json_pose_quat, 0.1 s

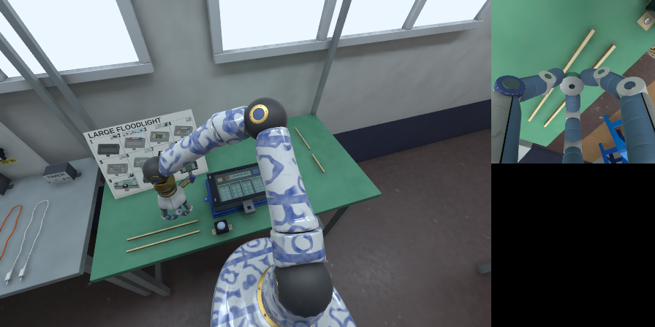R 421 258 905, 0 0 -100, -100 -6 0, 21, tips 0 -19 146, 15 9 146, -17 9 146. Base. Camera 14 129 1606, 61 -19 -77, -29 -96 0
{"arm": {"position": [0.421, 0.258, 0.905], "rotation": [0.002, -0.728, 0.686, 0.001], "gripper": 0.021, "thumb": [0.000, -0.019, 0.146], "index": [0.015, 0.009, 0.146], "middle": [-0.017, 0.009, 0.146]}, "base": [0.000, 0.000, 0.000]}

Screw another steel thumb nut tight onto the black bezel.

{"arm": {"position": [0.434, 0.201, 0.914], "rotation": [-0.002, -0.799, 0.601, -0.001], "gripper": 0.006, "thumb": [0.000, -0.012, 0.143], "index": [0.007, 0.003, 0.141], "middle": [-0.007, 0.004, 0.141]}}
